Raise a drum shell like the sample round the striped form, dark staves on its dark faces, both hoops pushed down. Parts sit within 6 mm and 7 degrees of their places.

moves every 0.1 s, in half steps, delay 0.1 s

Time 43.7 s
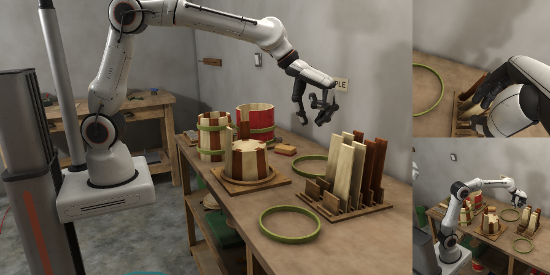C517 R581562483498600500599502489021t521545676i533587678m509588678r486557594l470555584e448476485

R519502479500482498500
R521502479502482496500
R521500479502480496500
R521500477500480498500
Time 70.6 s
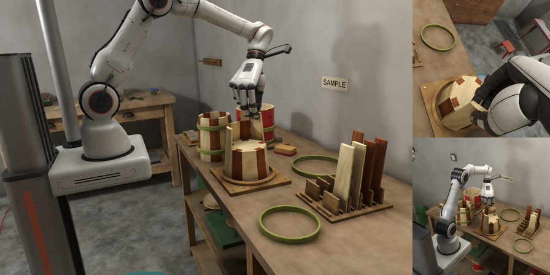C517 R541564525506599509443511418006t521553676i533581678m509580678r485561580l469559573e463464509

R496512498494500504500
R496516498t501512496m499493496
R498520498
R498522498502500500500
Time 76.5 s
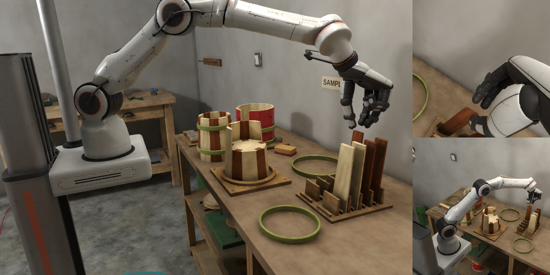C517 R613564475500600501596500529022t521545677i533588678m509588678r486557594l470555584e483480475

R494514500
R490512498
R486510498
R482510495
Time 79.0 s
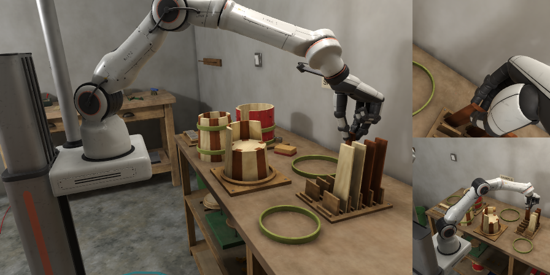C517 R607573474500600500596500529007t522552677i533581678m509579678r486557594l470555584e480477475

Rt500508497i500498499m500497498r500501498l500500499
Rt501514496i499497498m499495497r500500496l501500496
R496488500t501514496i499495498m499494497r500500496
R496470500i499494498m499493497r500500496l501501496
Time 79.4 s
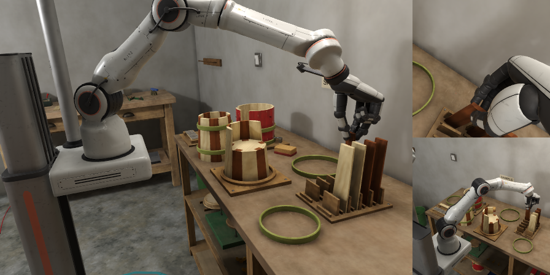C517 R607573474500600500596500529005t522553676i533581678m509579678r486557591l470556582e480477475

R498446500r500500496l501501496
R496428502r500501496
R482432497r500501496l500501497
R460456491498498500500r500501496l500501497
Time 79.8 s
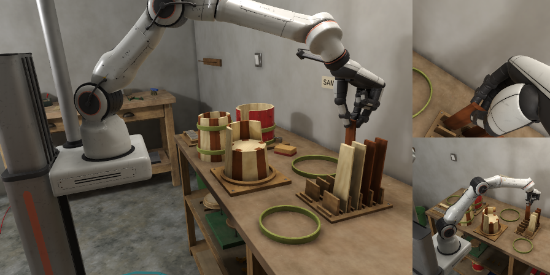C517 R607561474500600500596500529004t522554676i534580678m509579678r486557586l470557577e478474475

R448482490498490500500
R448494498500478502500r500501496l500501497
R452498506500468504500
R456500511500460504500
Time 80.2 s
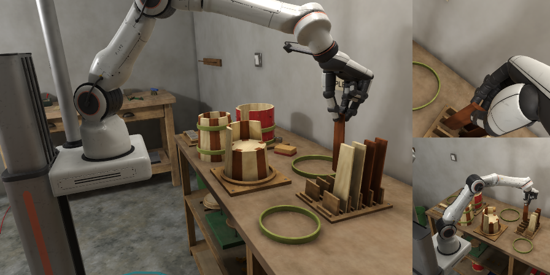C517 R596557473500600499592500540004t522554676i534580678m509578678r486558582l469558574e470467475

R455500515500454504500r499502499l500501499
R451500516500450504500
R447500518502446504500
R445500518502444504500r500502499
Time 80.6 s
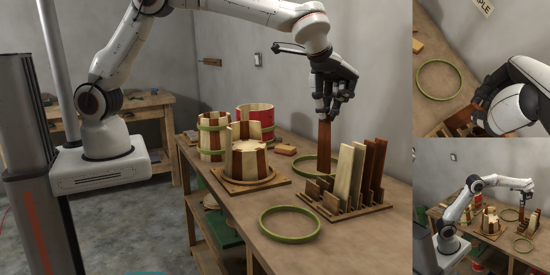C517 R586557476500600497572502569004t522554676i534580678m509578678r486560580l469559572e469466473

R447500518500444504500
R447500518500442504500
R443502520500440504500
R439504520500438504500
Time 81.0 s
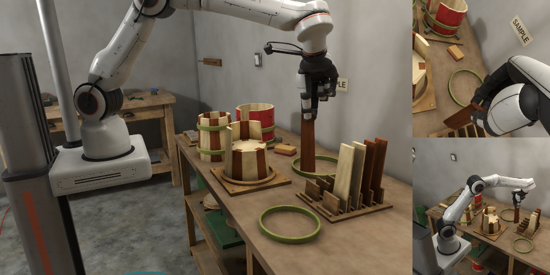C517 R575557480500600496536504593004t522554676i534580678m509578678r486561579l469559572e470467472

R435508524498432504500
R429514526498426504500
R425518526498424504500
R425520528498426504500
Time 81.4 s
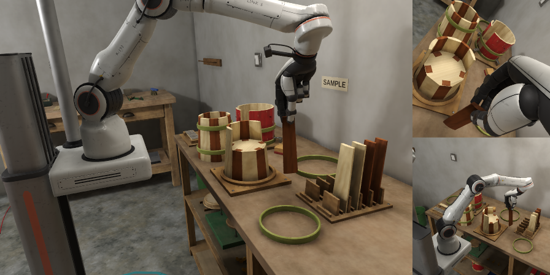C517 R560559485503600494484506598004t522554676i534580678m509578678r486561579l469559572e471468474

R431518532498436504500
R439516540498454504500
R451512538500472504500
R465506531
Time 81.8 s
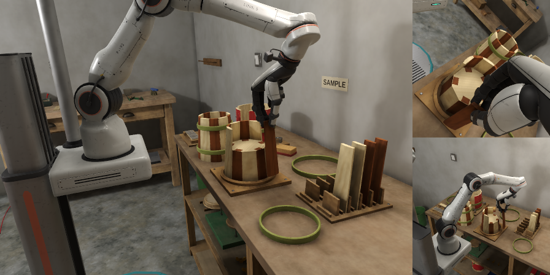C517 R546563492505600494445508583004t522554676i534580678m509579678r486561579l469559572e469465480

R483502517
hold
hold
hold
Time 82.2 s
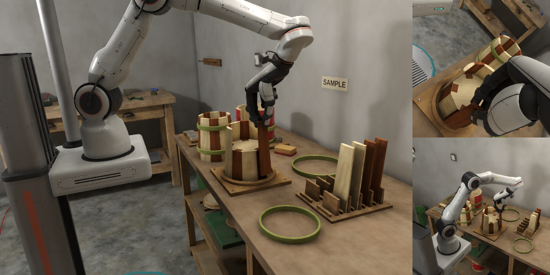C517 R543564495504600494443507582004t522554676i534580678m509578678r486561579l469559572e467464482

R496498500
R496498506498494500500
R494496514494484500500
R491498520494484500500
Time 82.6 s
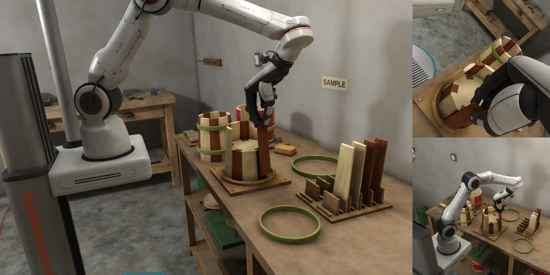C517 R543564496504600493440508580004t522554676i534580678m509578678r486561579l469559572e468464482

R487502518496492500500i498493498
R488508510
R494512504500500498500
R496518502
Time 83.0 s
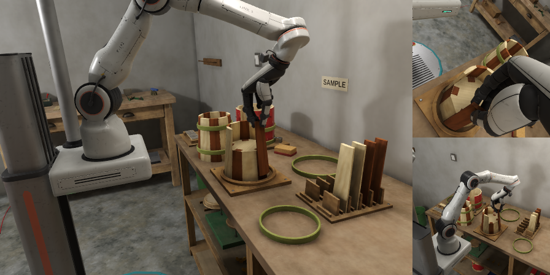C517 R541565499504599491436510576004t522554676i533580678m509578678r486561579l469559572e467464485

R496522502
R498522500
R498518500
R498512500
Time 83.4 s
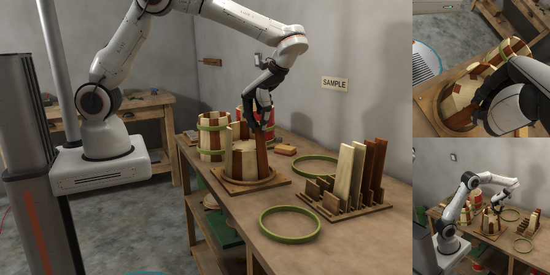C517 R541570499505599491436510576004t522554676i533580678m509578678r486561579l469559572e468464485

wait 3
R496500500t500506498i500497499m500497499
R498502500t500501500i500500501m500499500
R498502500t500499500i500501500m500501500
R498498500t500499500i500502500m500502500
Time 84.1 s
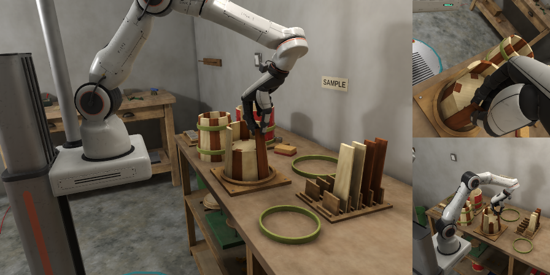C517 R541572499505599491436510576006t521552677i533581679m509579678r486561579l469559572e469465485

R498478500t500498499i500502499m500503499
R498456498t500498500i500503500m500503500
R502442494500504500500t500494500i500506500m500508500r500497504l501498504
R508446488500512500500r500496505l500498504
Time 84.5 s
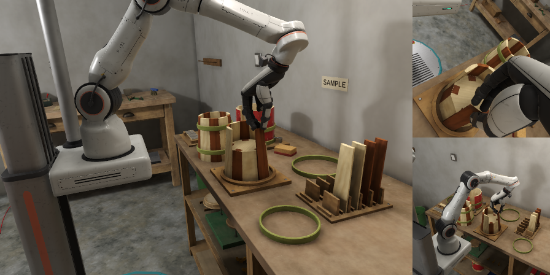C517 R541566499505599491436510576012t521550676i533584678m509582678r486561580l469559572e467464485

R527466471502530500500r500497509l501497508
R546486451504550502500r500499505l500499505
R562498432504570502500r500500504l501500505
R573500420504584498500r500500503l501500502
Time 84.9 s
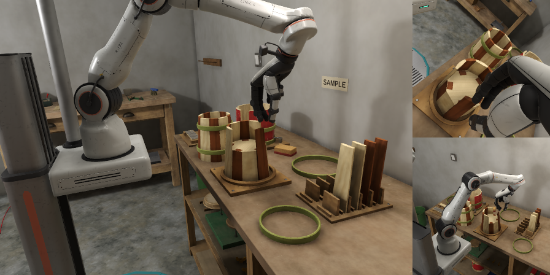C517 R549560492501600491460508591021t521545676i533588678m509588678r486557588l469556580e467464481

R575500416504588496500l501500502
R575500416504586496500r500500503l500500502
R573502422502580494500r500500503l500500502
R568502428500576494500r500500503
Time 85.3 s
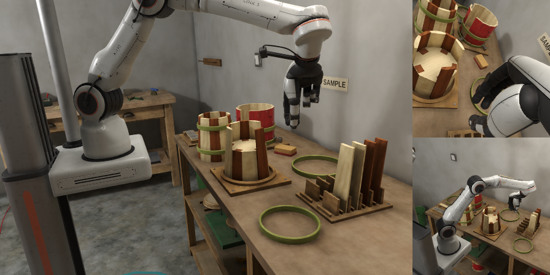C517 R566560474496600496524505597022t521545676i533588678m509588678r486557592l469556583e470467471

R562502430500572492500l501499501
R560504432500570492500
R556506438500566494500
R556506440498564494500
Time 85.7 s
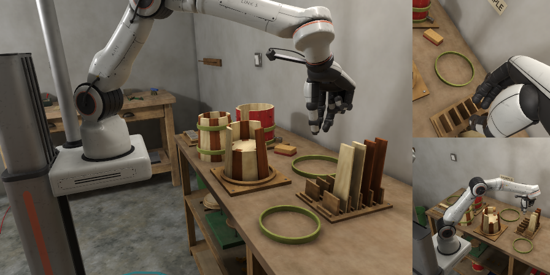C517 R580561459496600500571503570022t521545676i533588678m509588678r486557594l470555584e469468466

R550506446498558492500
R542506453498550492500
R529504467496536494500
R519500481496522496500
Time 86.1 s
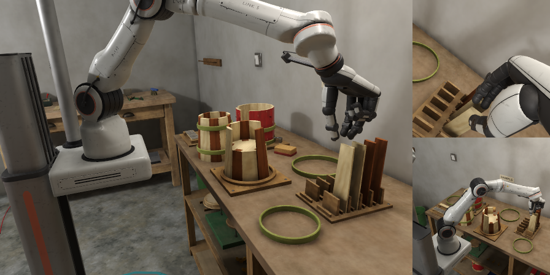C517 R590563448498600502593501536022t521545676i533588678m509588678r486557594l470555584e470469465

R508498494
R500498500498502498500
hold
hold
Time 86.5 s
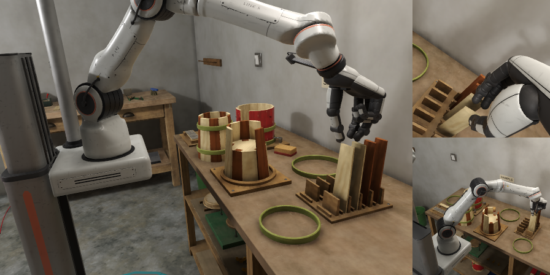C517 R592564447499600501595500530022t521545676i533588678m509588678r486557594l470555584e470469465

R498508500
R498516500498502500500
R496518500
R492514500
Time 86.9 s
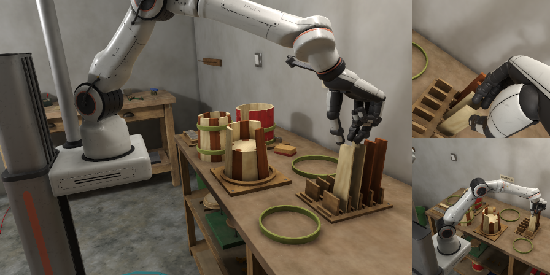C517 R592566446500600501596500529022t521545676i533588678m509588678r486557594l470555584e470469465

R488512498
R486510498
R484510497
R482512495
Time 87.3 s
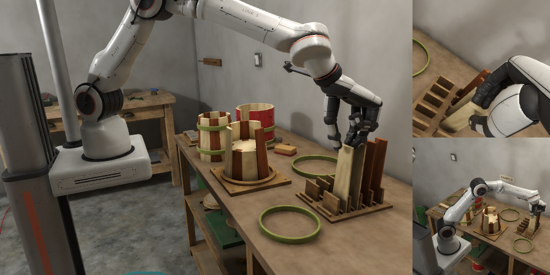C517 R590569446500600500596500529022t521545676i533588678m509588678r486557594l470555584e470469465

R480512495
R480512495
R488508498
hold
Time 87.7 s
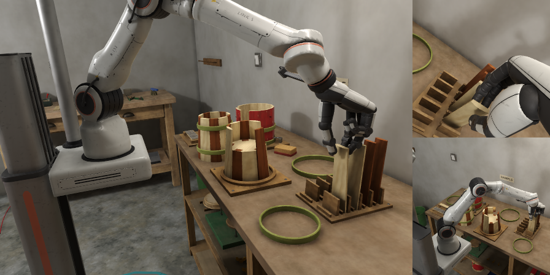C517 R587572445500600500596500529022t521545676i533588678m509588678r486557594l470555584e468468464

hold
hold
Rt500505500i500495500m500495500
hold
Ri500494500m500495500
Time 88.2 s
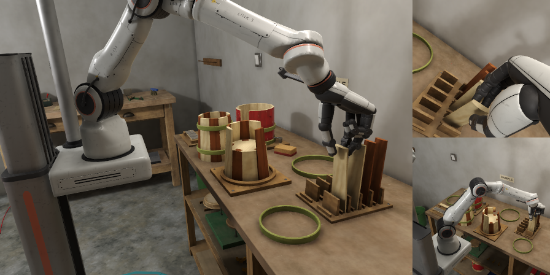C517 R587573445500600500596500529017t521547677i533586678m509586678r486557594l470555584e468468464

Rt500504500i500494500m500495500
Rt500504500i500494500m500495500
Rt500504500i500494500m500495500
Rt500503499i500498499m500499499
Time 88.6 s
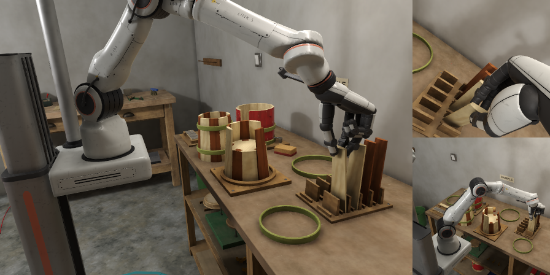C517 R587573445500600500596500529008t521551677i534580679m509580679r486557594l470555584e468468464

Rt501508497i499497498m500497498r500500497l500500498
Rt501514495i499495497m500495497r500500496l501500496
Rt501514496i499493498m500494497r500500496
R498486500i499493498m500493497r500500496l501501496
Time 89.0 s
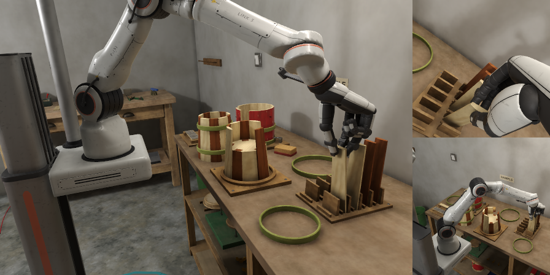C517 R587573445500600500596500529006t522552676i534579678m509580678r486557591l470556582e468468464

R496468502t501513496r500500496l501501496
R496444502r500500496
R494424502r500501496l500501497
R478434497498498500500m499493497r499501496l500501497
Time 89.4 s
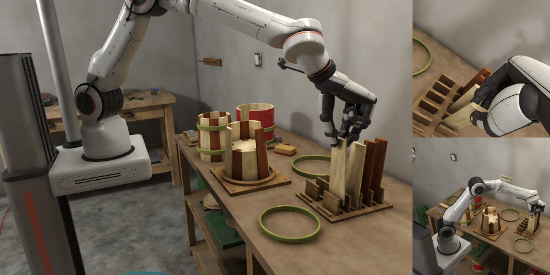C517 R587564445500600500596500529006t522552676i534579678m510580678r486557586l471557577e466466465

R450460492498494500500
R430484506500482502500r499501496l500501497
R427494532500466502500
R424500556500450504500
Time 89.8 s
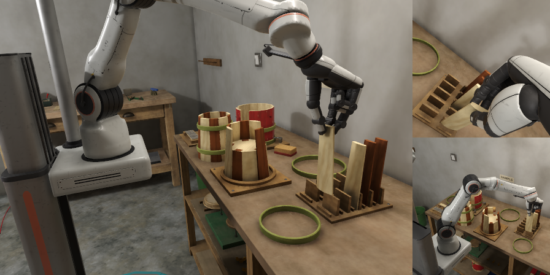C517 R576557445500600499592500538006t522552676i534579678m509580678r486558581l470558574e458460467

R420506569500442506500t502513496r500502499l500501499
R418508571498438506500
R416510573498436506500
R418512573500438506500r500502499
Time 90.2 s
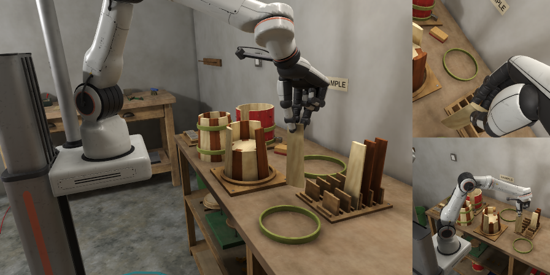C517 R558558459499600496567504574006t522552676i534579678m509580678r486560580l469559572e452456470

R415516575500436506500
R416514573500436506500
R417514575500438506500
R430514574500448504500
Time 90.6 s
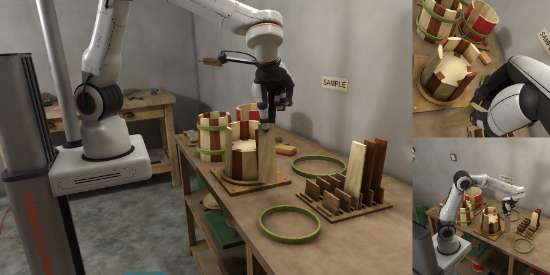C517 R541561475500600493526507596006t522552676i534579678m509580678r486561579l469559572e448454474

R450514572500462504500
R470510563502478504500
R486506546
R495504526502498502500
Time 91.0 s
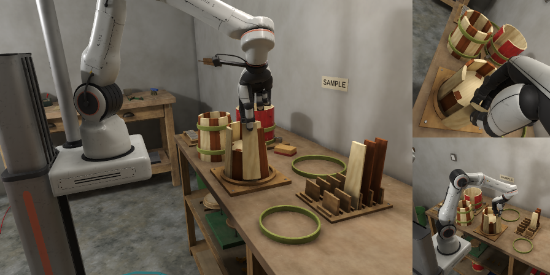C517 R531564489500600492502508600006t522552676i534579678m509580678r486561579l469559572e445452479

R500500512
hold
hold
R498500500502500500500
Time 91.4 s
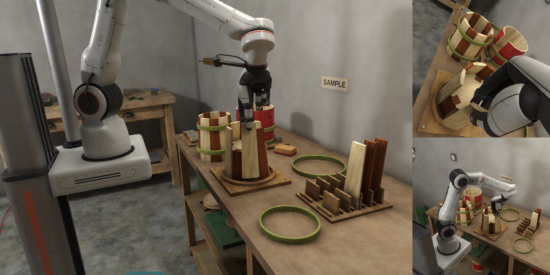C517 R531564492500600492502508600006t522552676i534579678m509580678r486561579l469559572e445452480

hold
hold
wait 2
R498500498
hold
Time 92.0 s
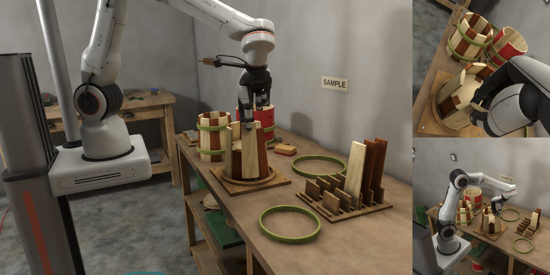C517 R531564492500600493502507600006t522552676i534579678m509580678r486561579l469559572e446452480

hold
hold
R500494512492504500500
R499492522486508500500
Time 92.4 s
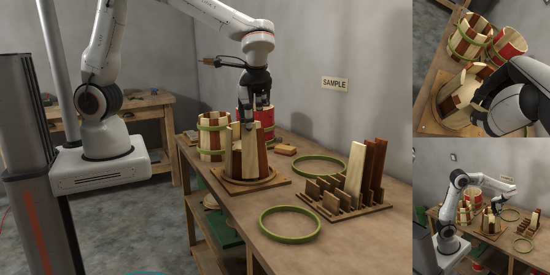C517 R531565491500600493502507600006t522552676i534579678m509580678r486561579l469559572e446452480

R499492524492506500500
R499496516502502498500
R498502506510500498500
R498506500512500498500
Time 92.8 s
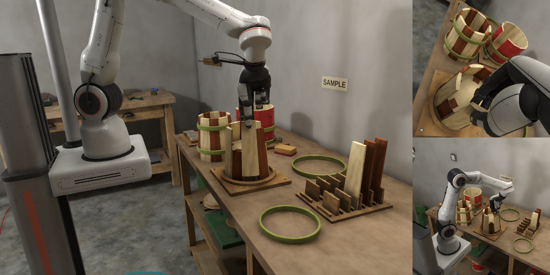C517 R532564496500599489506511599006t522552676i534579678m509580678r486561579l469559572e444451482

R498512500508500500500
R498518500
R498522500
R498522500498500500500
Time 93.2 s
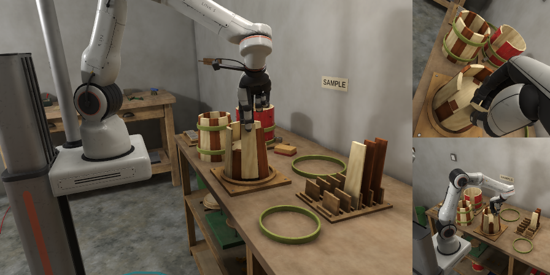C517 R531567496499600494506506600006t522552676i534579678m509580678r486561579l469559572e446452481

R498520500496500500500
R498516502494500498500
R498508502
R498500500498500500500
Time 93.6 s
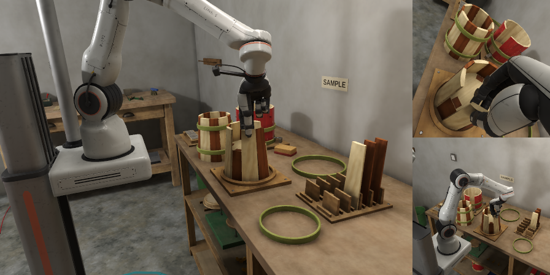C517 R531572496500600491506509599006t522552676i534579678m509580678r486561579l469559572e447453481

R498498500
hold
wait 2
Rt501506498i499496498m500496498
R498500500t500499500i500499500m500499500
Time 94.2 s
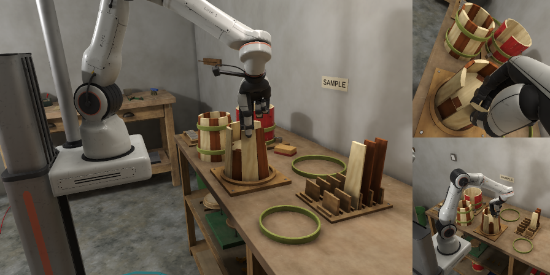C517 R531572496499600490506510599006t522552676i534579678m509580678r486561579l469559572e447453481

R498502500i500501500m500501500
R498498500t500499500i500502500m500502500
R498480498t500499500i500503500m500503500
R500456498t500498500i500503500m500503500
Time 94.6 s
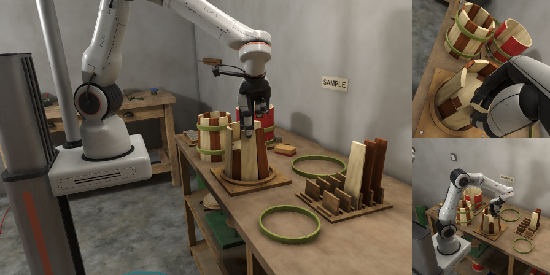C517 R531572496499600490506510599010t522550677i534581678m509582678r486561579l469559572e447453481

R504444496500502500500t500494500i500507500m500506500r500498505l501498504
R512446490500506500500t500496500l500498504
R535466475502518500500r500497510l501497508
R559486458502532500500r500499506l500499505
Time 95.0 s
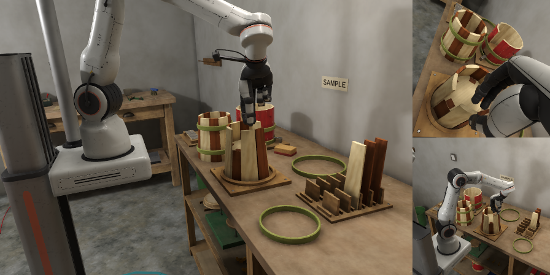C517 R534560495500600490510510599021t521545677i534587678m509588678r486559584l469557576e443451482

R578498445504540500500r500500505l500500505
R590498437504544498500r500500503l500500502
R592500435502546496500r500500503l501500502
R590502437502546496500l501500502
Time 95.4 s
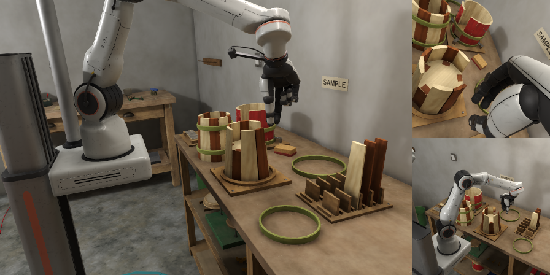C517 R552560482496600494539507592022t521545677i534588678m509588678r486558591l469556582e452455477

R590502437502548496500r500499502l501500502
R592502435500548494500
R590504437500546494500l500499501
R592506437500546494500l500499501
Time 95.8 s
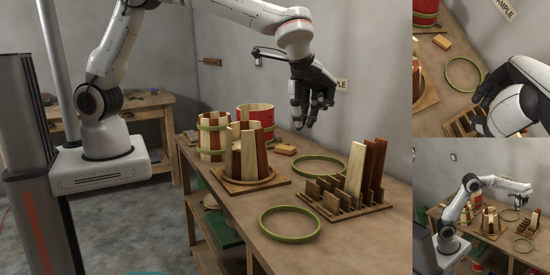C517 R572560469495600498569505572022t521545677i534588678m509588678r486557593l470556584e461461472

R592508437500546492500
R588508439500546492500
R578506445498540494500
R563506456498534494500
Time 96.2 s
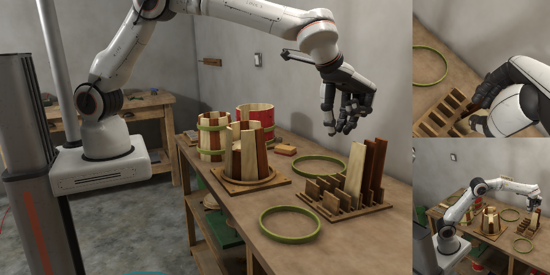C517 R592562455497600501589502545022t521545677i534588678m509588678r486557593l470555585e471470467

R545504469498524494500
R527502483498514494500
R512500492496508496500
hold
